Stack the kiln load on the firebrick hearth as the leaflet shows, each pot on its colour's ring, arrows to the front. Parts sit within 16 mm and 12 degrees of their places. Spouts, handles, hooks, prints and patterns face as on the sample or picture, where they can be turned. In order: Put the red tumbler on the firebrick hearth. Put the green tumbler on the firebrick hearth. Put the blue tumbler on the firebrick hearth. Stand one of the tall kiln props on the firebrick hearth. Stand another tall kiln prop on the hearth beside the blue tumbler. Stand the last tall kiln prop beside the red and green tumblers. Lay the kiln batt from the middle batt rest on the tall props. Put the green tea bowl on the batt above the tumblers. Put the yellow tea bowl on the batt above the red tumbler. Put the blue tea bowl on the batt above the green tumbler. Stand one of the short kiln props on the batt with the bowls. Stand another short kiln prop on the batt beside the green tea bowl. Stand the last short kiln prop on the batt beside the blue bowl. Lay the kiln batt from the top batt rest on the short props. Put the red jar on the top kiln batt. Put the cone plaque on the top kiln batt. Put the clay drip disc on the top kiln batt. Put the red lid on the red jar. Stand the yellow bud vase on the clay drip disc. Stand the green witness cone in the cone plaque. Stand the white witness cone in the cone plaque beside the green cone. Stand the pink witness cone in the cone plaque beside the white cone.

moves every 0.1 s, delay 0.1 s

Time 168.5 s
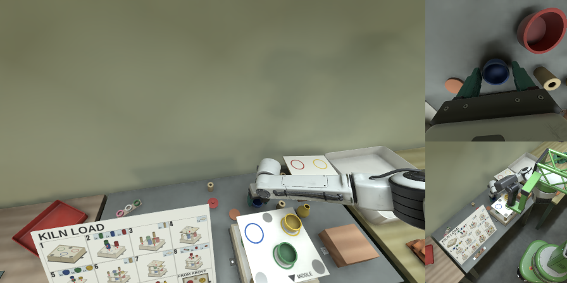C541 R554677340500600500599500514056e606573289

hold
hold
hold
R500491500500500500495
R500480500
R500465500
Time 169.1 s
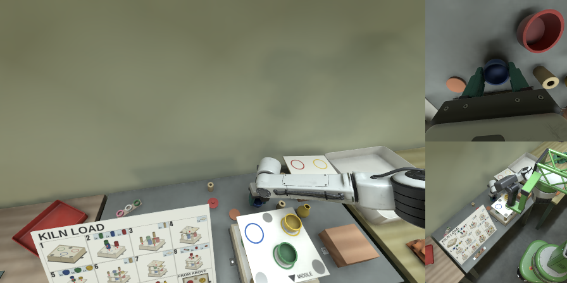C541 R554673340500600500599500514051e607571289

R499453498500501500500
R497448491500503500500e518468500
R494449482500506500500
R490451476499508500500
R488455471499510500500
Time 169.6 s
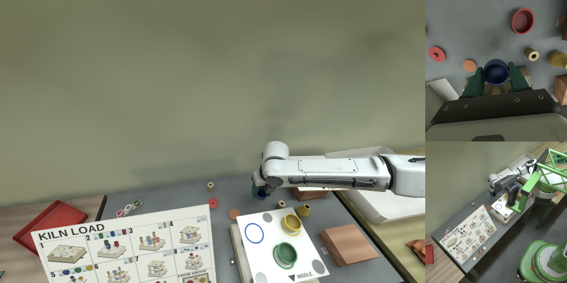C541 R551647334500600501600500506051e617556288

R485462464499513500500
R483471457499515500500
R481484452500517500500
R479494450500517500500
R481498454499516500500
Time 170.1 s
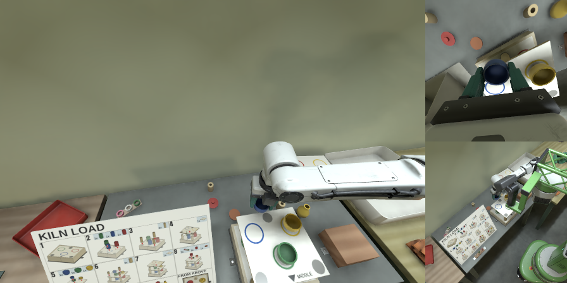C541 R542634310500600501598500479051e621556284

R484499461499514500500
R489499472500510500500
R493500483500506500500
R497500493
hold
